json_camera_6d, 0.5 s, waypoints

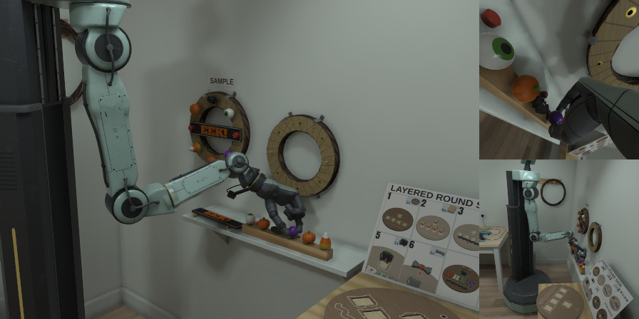R 161 211 1384, 35 87 -35, 83 -11 54, 16, tips 19 31 149, 21 79 150, 8 52 89, -14 49 80. Camera 566, 1 -98 -22
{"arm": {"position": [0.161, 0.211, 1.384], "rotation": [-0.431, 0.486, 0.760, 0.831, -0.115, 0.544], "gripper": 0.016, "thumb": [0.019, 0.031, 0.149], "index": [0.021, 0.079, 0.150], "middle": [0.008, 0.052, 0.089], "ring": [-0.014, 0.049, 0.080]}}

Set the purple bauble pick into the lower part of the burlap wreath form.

{"arm": {"position": [0.162, 0.180, 1.377], "rotation": [-0.430, 0.486, 0.760, 0.831, -0.115, 0.544], "gripper": 0.001, "thumb": [0.020, 0.039, 0.147], "index": [0.022, 0.071, 0.148], "middle": [0.008, 0.053, 0.082], "ring": [-0.014, 0.049, 0.074]}}
